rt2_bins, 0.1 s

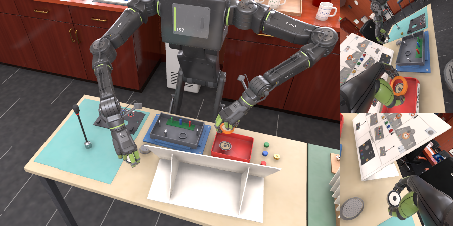R 632 -79 866, 0 0 -100, 67 74 0, 43, tips 15 16 124, 24 74 125, 6 75 125, -10 43 56, -22 42 51. L 388 246 900, 0 0 -100, -62 79 0, 51, tips 14 -12 124, 24 -78 125, 6 -78 125, -10 -43 56, -22 -42 51. Base. Camera 1246 309 1789, -68 -25 -69, -32 95 -2

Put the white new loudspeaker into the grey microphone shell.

0 128 128 128 128 128 128 180 128 128 128 128 128 128 128 128 128 128 128 128 128 128 128 128 127 128 128 128 128 159 128 128 128 128 128 128 128 128 128 128 128 128 128 128 128 117 123 128
